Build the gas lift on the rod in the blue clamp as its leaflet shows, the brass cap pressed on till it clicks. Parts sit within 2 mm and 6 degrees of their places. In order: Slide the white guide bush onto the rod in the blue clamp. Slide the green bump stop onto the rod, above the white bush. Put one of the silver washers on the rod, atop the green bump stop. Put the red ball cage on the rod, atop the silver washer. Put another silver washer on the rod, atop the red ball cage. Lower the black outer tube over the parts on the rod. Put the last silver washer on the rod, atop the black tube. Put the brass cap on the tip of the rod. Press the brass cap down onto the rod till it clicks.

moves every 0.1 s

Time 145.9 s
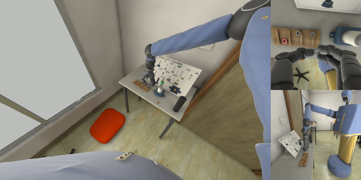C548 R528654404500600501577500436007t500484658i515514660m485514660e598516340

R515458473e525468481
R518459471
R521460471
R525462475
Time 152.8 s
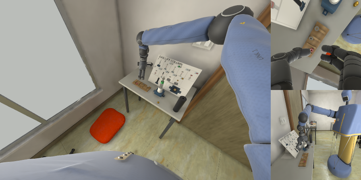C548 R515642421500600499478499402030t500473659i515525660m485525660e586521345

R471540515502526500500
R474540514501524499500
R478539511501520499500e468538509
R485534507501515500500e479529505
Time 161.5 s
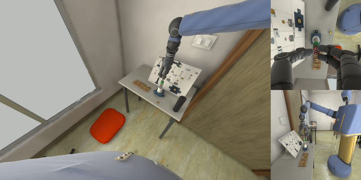C548 R558620395500600500436500424010t500482659i515514660m485515660e629500319

R498504499
R498505499
R499504499
R499504499
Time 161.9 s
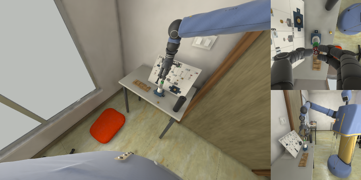C548 R558622395500600500436500424010t500482659i515514660m485515660e630501320

R499504499t500505498m500494496
R499504499
R499503499
R499503499
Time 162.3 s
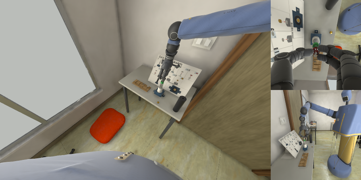C548 R558624395500600500436500424010t500481659i515514660m485514660e630503321

R499503499
R499502499
hold
hold
R499499499
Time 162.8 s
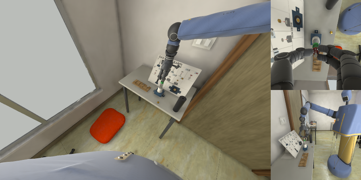C548 R558625395500600500436500424010t500481659i515514659m485514659e630504321

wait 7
Ri500496498m500496498
Rt500502499i500498499m500498499
R499500499t500499500i500501500m500501500
Rt500498500i500502500m500502500
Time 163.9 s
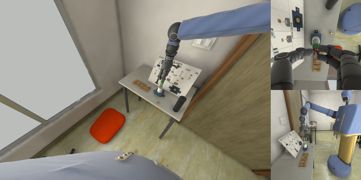C548 R558625395500600500436500424010t500481659i515514659m485514660e630504321

Rt500496500i500504500m500504500
Rt500495500i500505500m500505500
Rt500491500i500511500m500511500
Rt500493500
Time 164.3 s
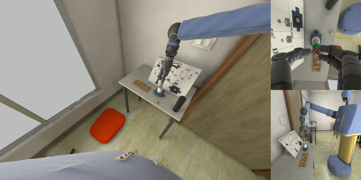C548 R558625395500600500436500424022t500475659i515519659m485520660e630504321

hold
Rt500499499i500504500
hold
hold
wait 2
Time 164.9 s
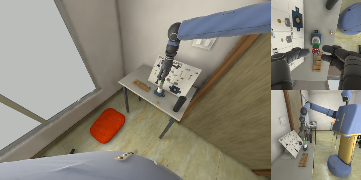C548 R558625395500600500436500424033t500471658i515527660m485527660e630504321

R499498500
R499491500
R498481499
R496477501500502500500
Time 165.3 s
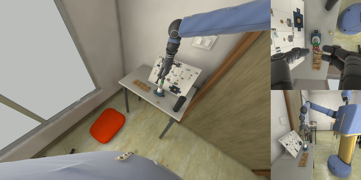C548 R558620395500600500435500424034t500471658i515527660m485527660e630502320

R494478503500504500500
R485488510500510500500
R476499519500517499500e473501518
R472512522500522499500e464500522
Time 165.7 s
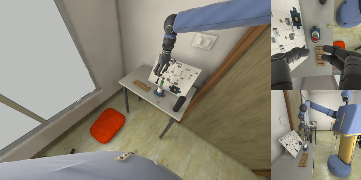C548 R551617402500600500421500438034t500471658i515527660m485527660e623500324

R472520522500526500500e470512522
R476526518501529500500e480528522
R481528515501529500500e485532520
R484530512501529500500e486532518
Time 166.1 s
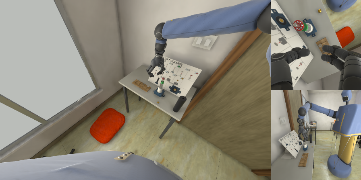C548 R542629409500600499403500478034t500471658i515527660m485527660e612508332

R485531511501529500500
R486532509501528500500
R488532508501528499500
R489534507501528499500
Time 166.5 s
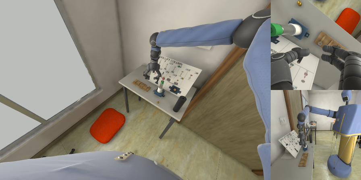C548 R537642413500600499401500517034t500471658i515527660m485527660e607522339

R488536506501528500500
R490539505501527500500e491536509
R492539504501525500500e490534508
R494532502501519500500
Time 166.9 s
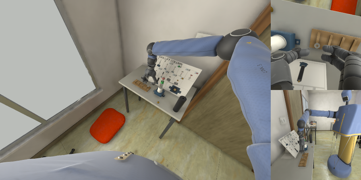C548 R532662416500600499419500558034t500471658i515527660m485527660e603537343

R497523500501512500500
R499511499501506500500
hold
hold
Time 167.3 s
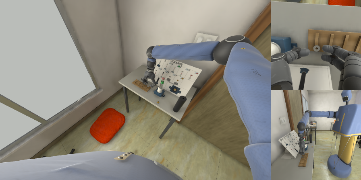C548 R532666416500600500424500565034t500471658i515527660m485527660e603543343

R499499500
hold
R499503499
R500507498
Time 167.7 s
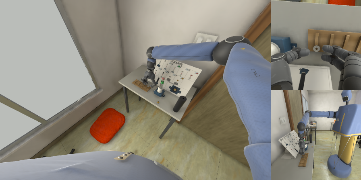C548 R532668416500600500424500565034t500471658i515527660m485527660e603544343

R500508498
R499507499
R499506499
R499505499
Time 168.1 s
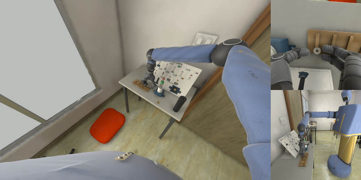C548 R532671416500600500424500565034t500471658i515527660m485527660e603546343

R499502499
R499500499
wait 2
Rt500504500i500498500m500498500
Rt500507500i500496500m500496500
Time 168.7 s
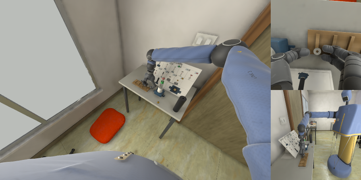C548 R532672416500600500424500565033t500472658i515527660m485527660e603547343

Rm500496500
Ri500496500m500496500
Ri500496500m500496500
Rt500501500i500496500m500496500
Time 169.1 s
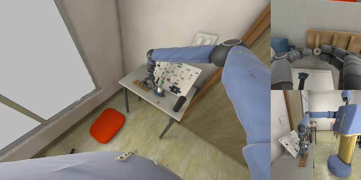C548 R532672416500600500424500565022t500478658i515522659m485522660e603547343

Rt500502500i500496500m500496500
Rt500503500i500496500m500496500
Rt500503500i500496500m500496500
Rt500503500i500496500m500496500
